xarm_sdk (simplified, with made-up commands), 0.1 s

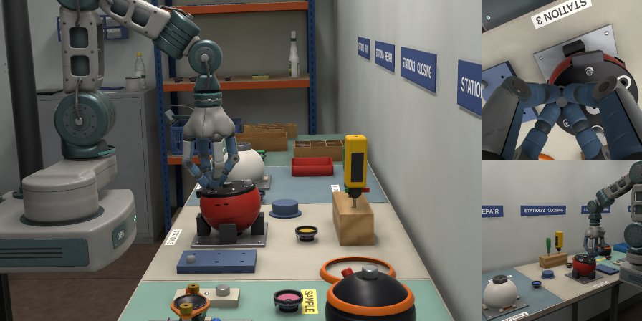R 327 186 141, 0 0 -100, 91 41 0, 12, tips 0 -15 157, 16 0 157, 0 16 157, -16 0 157. Base. Camera 505 -1195 467, -8 98 -20, 100 7 -4
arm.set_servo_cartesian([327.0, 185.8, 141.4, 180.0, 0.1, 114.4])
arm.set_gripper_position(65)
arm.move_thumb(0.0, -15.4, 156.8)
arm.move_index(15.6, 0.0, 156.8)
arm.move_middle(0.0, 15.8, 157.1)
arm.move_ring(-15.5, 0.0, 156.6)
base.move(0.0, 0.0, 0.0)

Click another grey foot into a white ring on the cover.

arm.set_servo_cartesian([327.2, 185.0, 139.3, 180.0, 0.0, 114.4])
arm.set_gripper_position(0)
arm.move_thumb(0.0, -8.2, 153.4)
arm.move_index(4.5, 0.0, 150.6)
arm.move_middle(0.0, 3.6, 150.7)
arm.move_ring(-4.6, 0.0, 151.3)
